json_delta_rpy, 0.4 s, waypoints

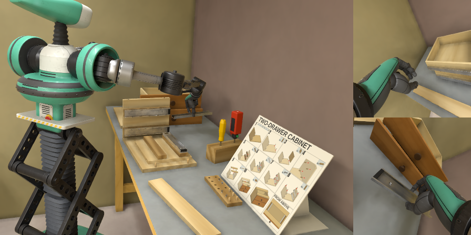R 620 -360 114, 16 -13 -98, 63 77 0, 18, tips 15 25 124, 16 70 125, 7 45 63, -10 42 56, -22 42 51. L 599 152 277, 25 -18 -95, -97 0 -26, 12, tips 16 -33 125, 24 -61 125, 7 -60 125, -10 -40 66, -21 -39 60. Base. Camera -1030 -1099 646, 85 43 -30, 46 -88 5

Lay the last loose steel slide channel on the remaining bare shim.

{"right": {"position": {"x": -0.7, "y": 0.1, "z": 1.1}, "rotation": {"roll": 0.0, "pitch": -0.1, "yaw": 0.0}, "grip": 0.03, "thumb": {"thumb_x": 4.0, "thumb_y": 22.0, "thumb_z": -7.0}, "index": {"index_x": 2.2, "index_y": -21.8, "index_z": -7.0}, "middle": {"middle_x": 0.0, "middle_y": 0.0, "middle_z": 0.6}, "ring": {"ring_x": 0.0, "ring_y": 1.0, "ring_z": 0.0}, "little": {"little_x": 0.4, "little_y": 0.0, "little_z": -0.1}}, "left": {"position": {"x": -0.9, "y": 0.1, "z": 0.2}, "rotation": {"roll": 0.0, "pitch": -0.1, "yaw": 0.0}, "thumb": {"thumb_x": -0.2, "thumb_y": 0.1, "thumb_z": 0.0}, "index": {"index_x": 0.1, "index_y": 0.4, "index_z": 0.5}, "middle": {"middle_x": 0.0, "middle_y": 0.1, "middle_z": 0.0}, "ring": {"ring_x": -0.3, "ring_y": -0.1, "ring_z": -0.6}, "little": {"little_x": 0.2, "little_y": 0.1, "little_z": 0.0}}, "base": {"forward": -62.3, "left": -62.2, "turn_left": 0.1}}
